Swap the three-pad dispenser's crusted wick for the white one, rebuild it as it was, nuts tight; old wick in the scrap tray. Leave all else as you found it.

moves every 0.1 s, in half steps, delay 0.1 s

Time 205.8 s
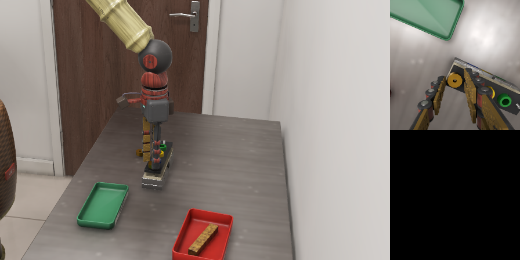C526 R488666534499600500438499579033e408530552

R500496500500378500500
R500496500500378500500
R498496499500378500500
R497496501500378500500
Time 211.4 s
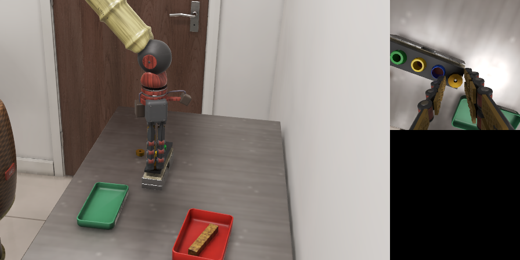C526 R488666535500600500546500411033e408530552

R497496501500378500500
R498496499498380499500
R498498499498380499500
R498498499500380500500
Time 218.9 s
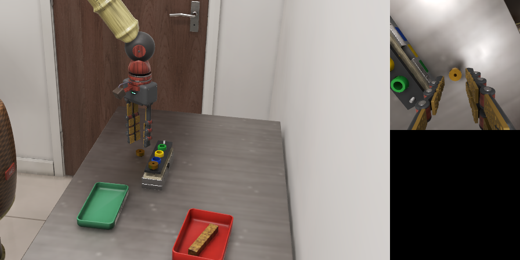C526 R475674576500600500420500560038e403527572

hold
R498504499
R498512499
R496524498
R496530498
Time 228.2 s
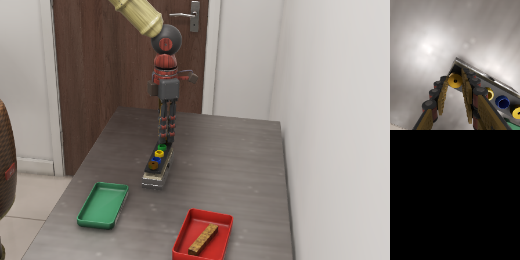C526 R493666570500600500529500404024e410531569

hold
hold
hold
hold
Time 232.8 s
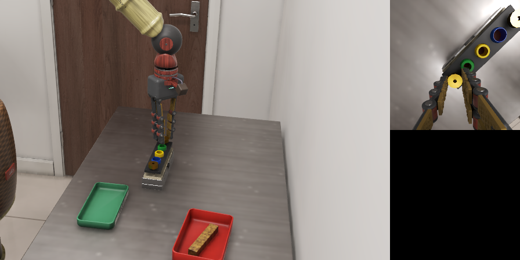C526 R493666570499600499405499468024e410531569

R498496499501622498500
R498496499501624498500
R498496499501624498500
R498496499501622498500
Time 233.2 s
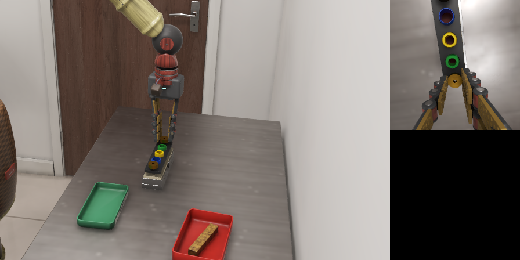C526 R493666570499600499415500553024e411531569

R498496499501622498500
R498496499501624498500
R496496498501624498500
R496496498501622498500
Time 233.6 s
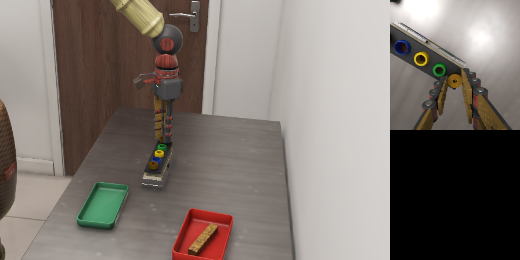C526 R493666570499600499477500597024e411531569

R496496498501622498500
R496496498501624498500
R496496498501624498500
R497496501501622498500
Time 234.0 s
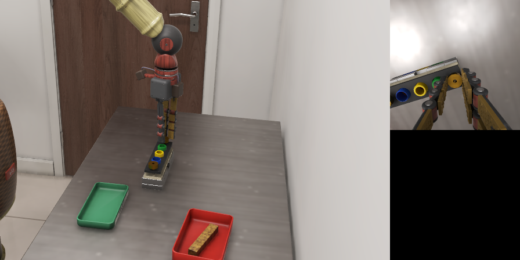C526 R493666570500600499569501572024e410531569

R497496501501622498500
R497496501501622498500
R497496501501622498500
R497496501501624498500
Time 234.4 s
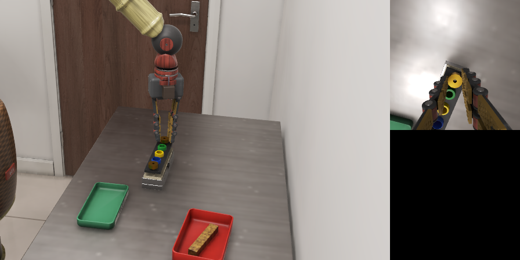C526 R493666570499600499600501503024e410531569

R497496501501624498500
R497496501501622498500
R497496501501622498500
R497496501501616498510
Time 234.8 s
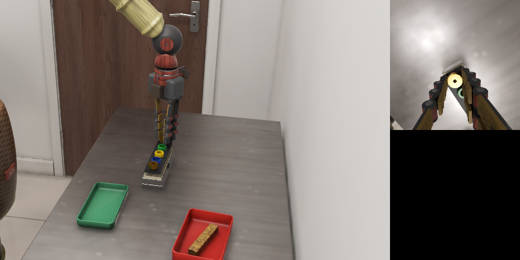C526 R493666570499600500557500418024e410531569

R497496501501574498508
R497496501501528498500
hold
hold
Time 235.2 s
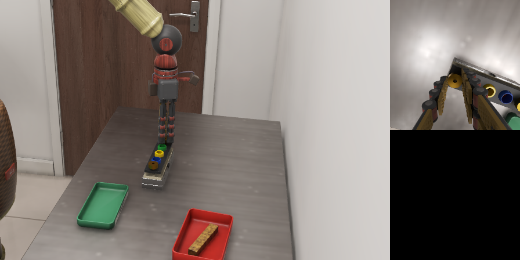C526 R493666570500600500527500404025e410531569

R498496499
R499498497500500500500
hold
hold
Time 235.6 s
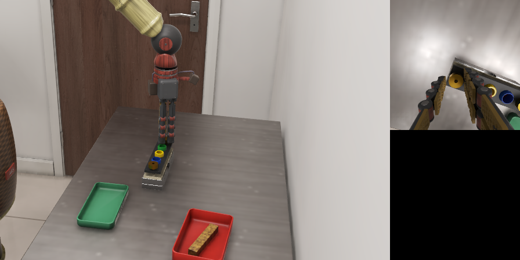C526 R493666570500600500527500404032e410531569

hold
R496496498500450500500
R496496498500402500500
R496496498500380500500
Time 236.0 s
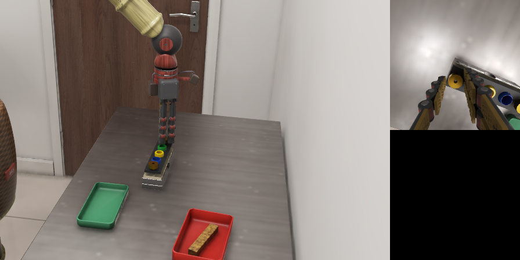C526 R493666570500600500549500413032e410531569

R496496498500378500500
R498496499499376502500
R498496499499376502500
R499496497500378500500
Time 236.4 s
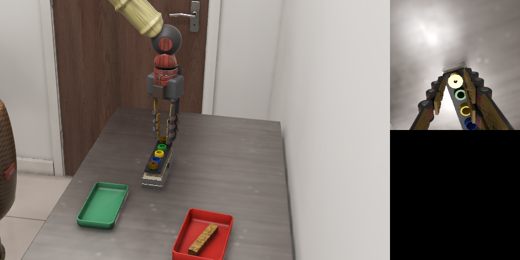C526 R493666570500600500598500482032e410531569

R497496496500378500500
R497496496500378500500
R496496498499376502500
R498496499499376502500
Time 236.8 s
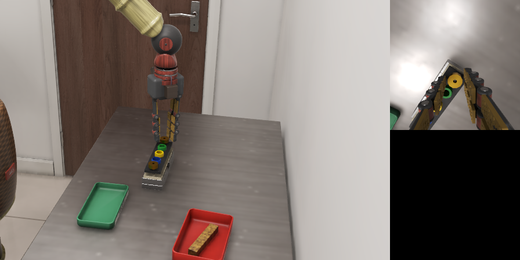C526 R493666570500600500576500565032e410531569

R498496499500378500500
R499496497500378500500
R497496496500378500500
R498496499500378500500
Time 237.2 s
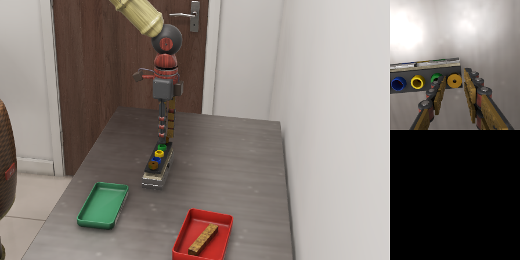C526 R493666570500600500487500599032e410531569

R498498499500378500500
R498496499499376502500
R498496499499376502500
R498496499500378500500
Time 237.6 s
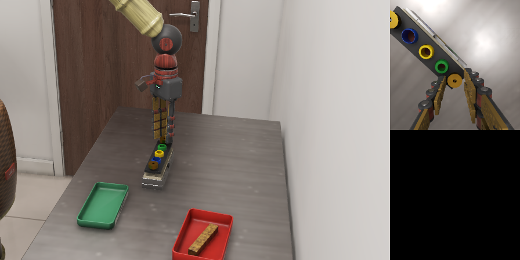C526 R493666570499600499421500561032e411531569

R496496498500378500500
R496496498500378500500
R498496499500378500500
R498498499500378500500
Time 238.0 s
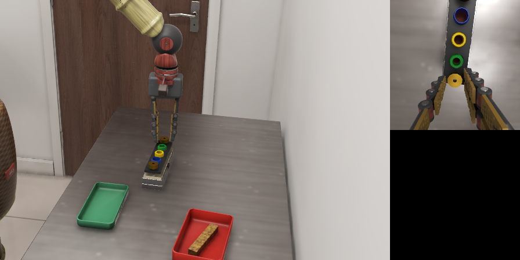C526 R493666570500600500405499467032e410531569

R498496499500376500500
R498496499500376500500
R498496499500386500487
R496496498500428500500
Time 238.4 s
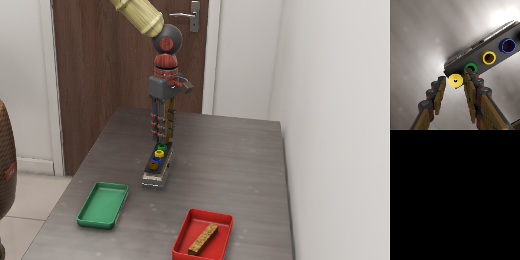C526 R493666570500600500455500411032e410531569

R496496498500472500500
hold
hold
hold
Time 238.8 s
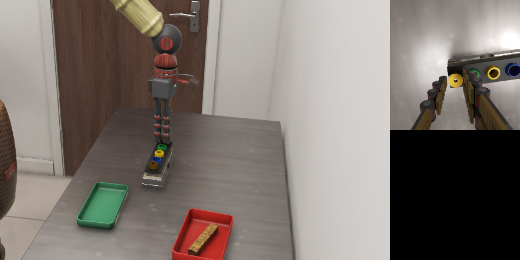C526 R493666570500600500476500403025e410530569

hold
hold
hold
hold
R498496499501548498500
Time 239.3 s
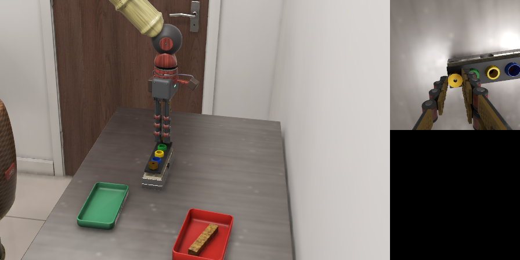C526 R493666570500600499473499404025e410531569

R498496499501598498500
R498496499501622498500
R498496499500622500500
R498496499501622498500
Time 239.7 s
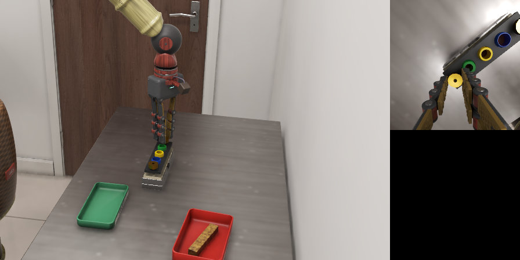C526 R493666570500600499409499457024e410531569

R498496499501622498500
R498496499501624498500
R496496498503624499500
R496496498503622499500
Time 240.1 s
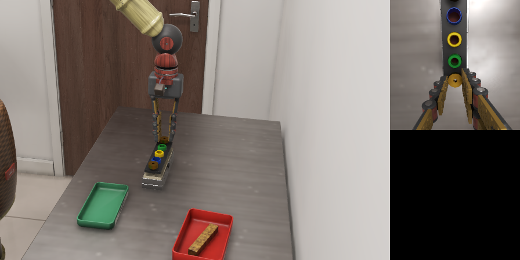C526 R493666570500600499410500543024e410531569

R496496498501622498500
R496496498501624498500
R496496498501624498500
R496496500501622498500
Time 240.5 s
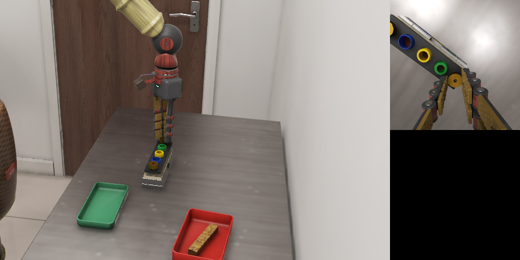C526 R493666570500600499466501594024e410531569

R497498501501622498500
R497498501501622498500
R497498501503622499500
R497498501503622499500
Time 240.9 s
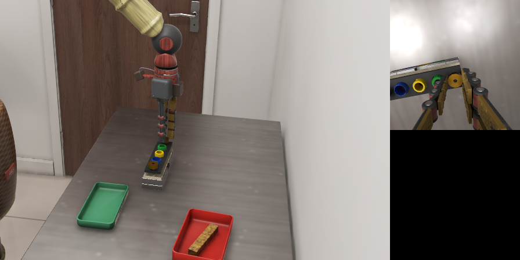C526 R493666570500600499560501580024e410531569

R497496501503624499500
R497496501501624498500
R497496501501622498500
R497496501501622498500
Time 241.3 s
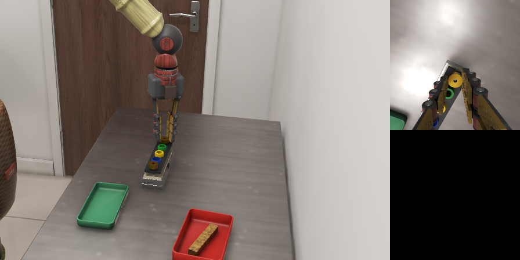C526 R493666570499600499600501504024e410531569

R498496499501622498500
R498496499501622498500
R498496499502624496500
R498496499502624496500
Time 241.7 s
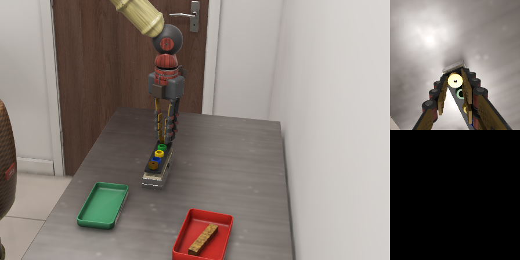C526 R493666570500600500566500425024e410531569

R498496499501614498510
R498496499500574500509
hold
hold
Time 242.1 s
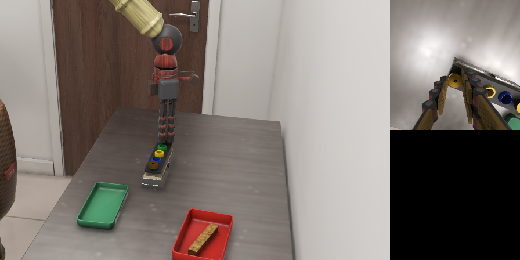C526 R493666570500600500528500404024e410531569

hold
hold
hold
hold
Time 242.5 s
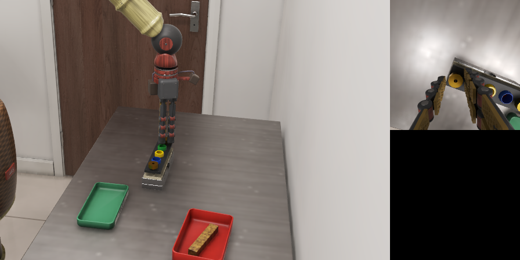C526 R493666570500600500528500404033e410531569

R496498498500452500500
R496498498500402500500
R498496499500380500500
R498496499500378500500
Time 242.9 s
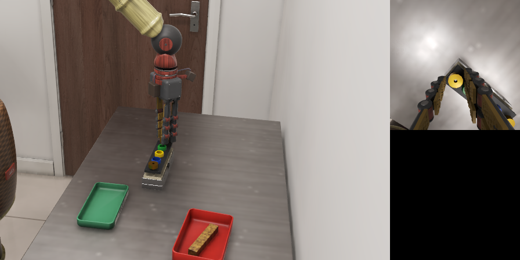C526 R493666570500600500581500441033e410531569

R496496498500378500500
R496498498500376500500
R499496497500376500500
R499496497499378502500
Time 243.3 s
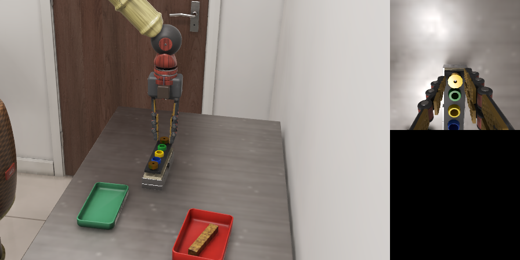C526 R493666570500600500599500516033e410531569

R497496496499378502500
R496498498500378500500
R496496498500378500500
R498496499500378500500
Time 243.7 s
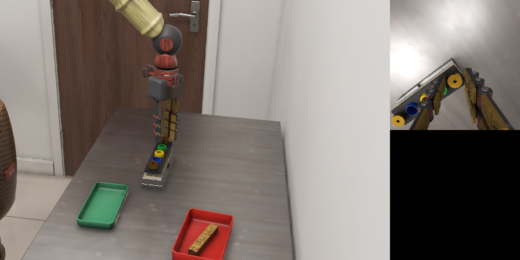C526 R493666570500600500551500586033e410531569

R499496497500378500500
R499498497500378500500
R499496497500378500500
R498496499500378500500
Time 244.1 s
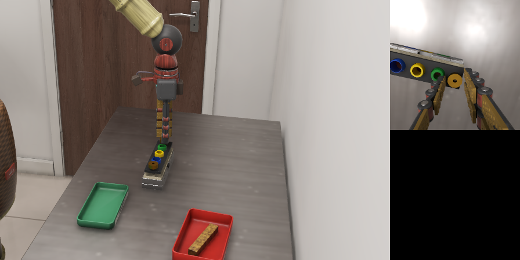C526 R493666570500600500466500594033e410531569

R498496499500378500500
R498496499498378499500
R498496499498378499500
R496496498499376502500
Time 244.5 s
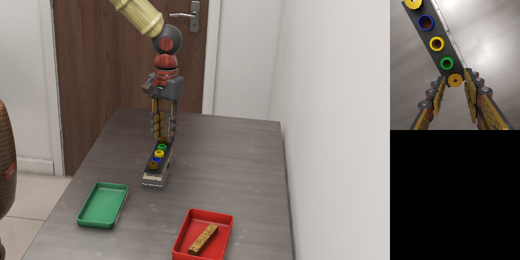C526 R493666570500600500403500522033e410531569

R496496498499376502500
R498496499500378500500
R498496499500378500500
R496496498500378500500
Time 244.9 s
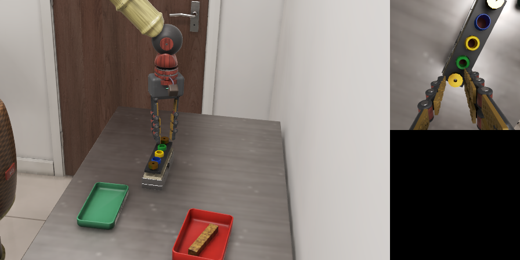C526 R493666570500600499415499448033e410531569

R498498499500378500500
R498496499500386500486
R498496499500426500500
hold
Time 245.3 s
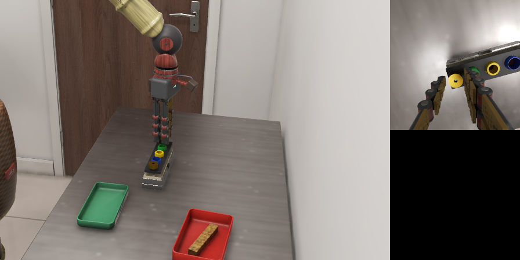C526 R493666570500600500473499404033e410531569

R496498498500496500500
hold
hold
hold
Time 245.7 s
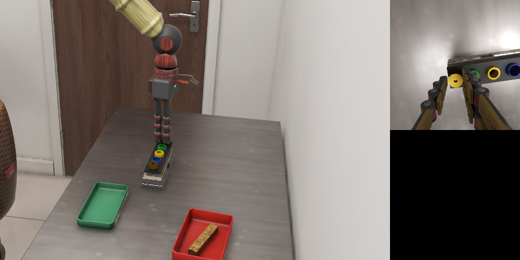C526 R493666570500600499475499403025e410531569

hold
hold
hold
R498496499501548498500
R498496499501598498500
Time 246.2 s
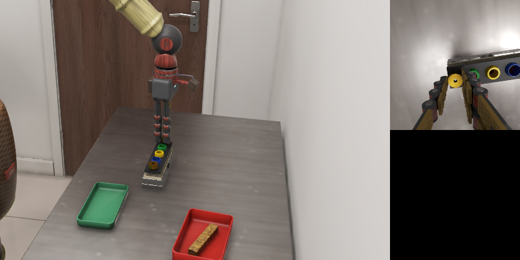C526 R493666570500600499464499407024e410531569

R498496499501620498500
R498496499501622498500
R498496499501622498500
R496496498503622499500
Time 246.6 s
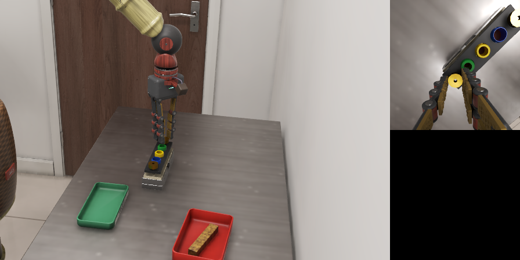C526 R493666570500600499409499458024e410531569

R496496498503624499500
R496496498501624498500
R496496498501622498500
R496496498501622498500
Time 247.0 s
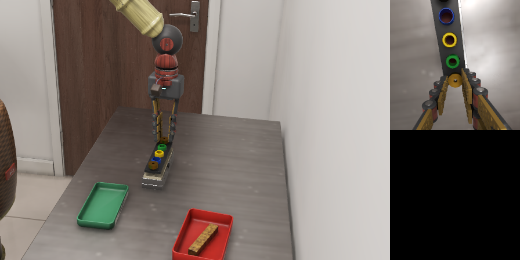C526 R493666570500600499410500544024e410531569

R496496498501622498500
R496496500501622498500
R497496501503622499500
R497496501502624501500
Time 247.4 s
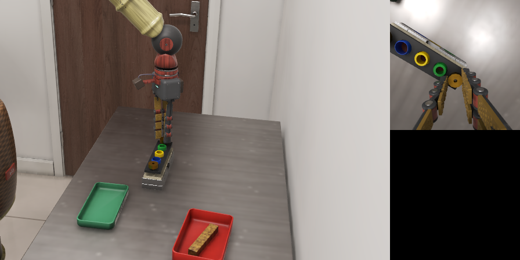C526 R493666570500600499487501599024e410531569

R497496501502624501500
R497496501501622498500
R497496501501622498500
R497496501501622498500
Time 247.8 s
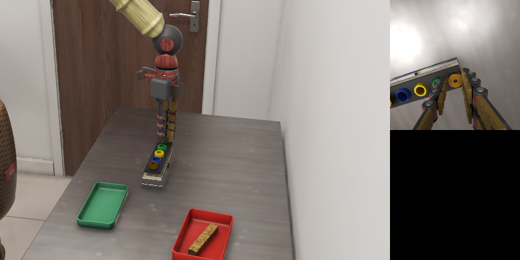C526 R493666570499600499569501572024e410531569

R497496501501622498500
R497496501501622498500
R497496501502624496500
R499496502502624496500
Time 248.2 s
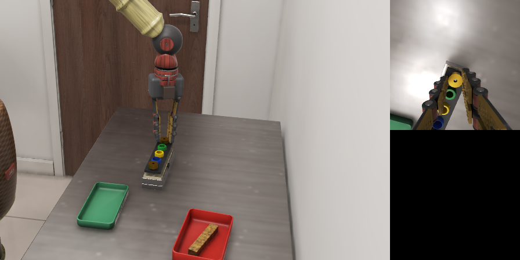C526 R493666570499600499600501492024e410531569

R500496500501622498500
R500496500501622498500
R500496500501622498500
R498496499501614498510
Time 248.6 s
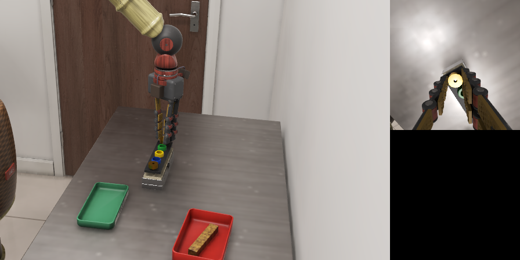C526 R493666570499600500557500418024e411531569

R498496499501574498509
hold
hold
R498496499500500500500
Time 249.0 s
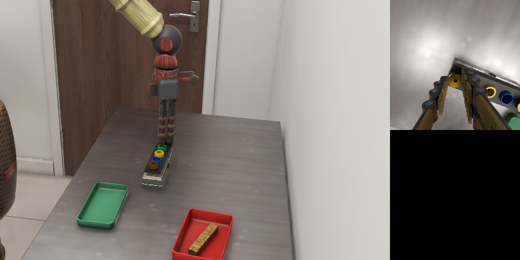C526 R493666570500600500528500404025e410531569

hold
hold
hold
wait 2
R496496498
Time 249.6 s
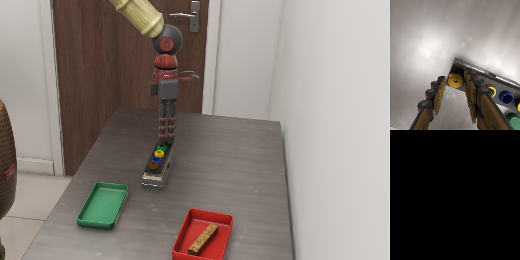C526 R493666570499600500528500404033e410531569

hold
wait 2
R496496498500454500500
R496496498500408500500
R498496499500388500500
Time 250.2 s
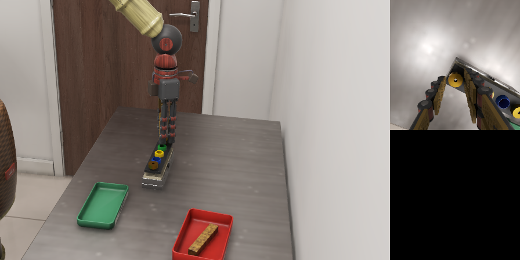C526 R493666570500600500556500417033e410531569

R498498499500386500500
R499498497500386500500
R497496496500386500500
R496496498500386500500
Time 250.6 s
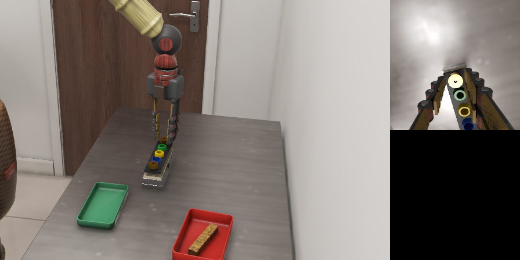C526 R493666570500600500600500495033e410531569

R496496498500384500500
R496498498500384500500
R499496497499386502500
R499496497499386502500
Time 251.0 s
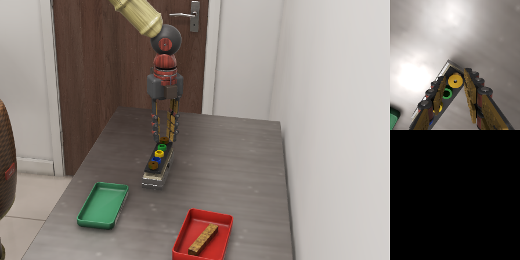C526 R493666570499600499571501571033e410531569

R498496499500386500500
R496496498500386500500
R496496498500386500500
R498496499499386502500
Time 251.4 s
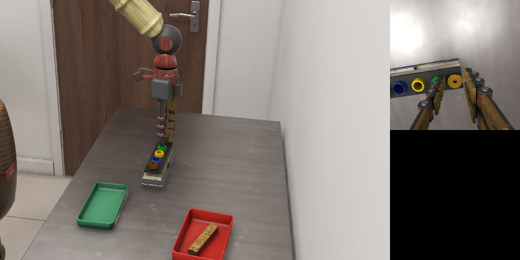C526 R493666570500600500506500600033e410531569

R499498497499386502500
R499498497500386500500
R499496497500386500500
R498496499500384500500
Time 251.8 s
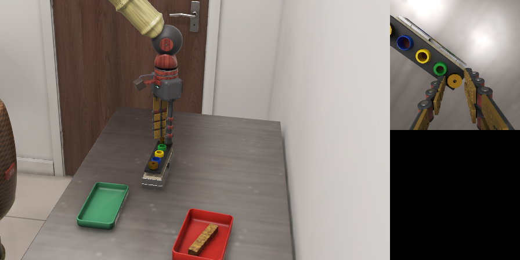C526 R493666570499600499431500572033e410531569

R498496499500384500500
R498496499500386500500
R498496499500386500500
R498496499500386500500
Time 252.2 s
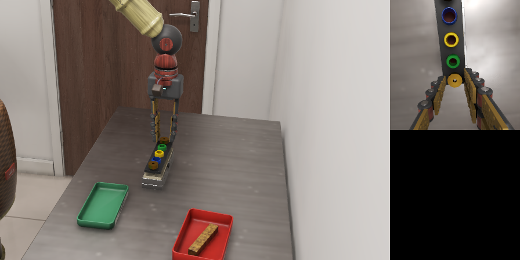C526 R493666570500600500400500497033e410531569

R496496498500394500481
R496496498500432500500
R496496498500474500500
R498498499
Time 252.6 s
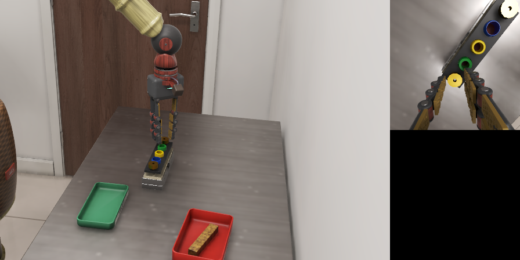C526 R493666570500600500414500449030e410531569

R498498499500500500500
hold
hold
hold
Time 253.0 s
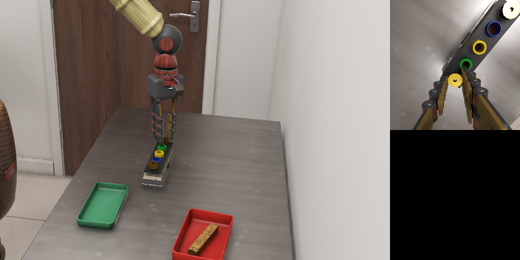C526 R493666570500600499414500449024e410531569

hold
hold
hold
hold
R496496498500536500500
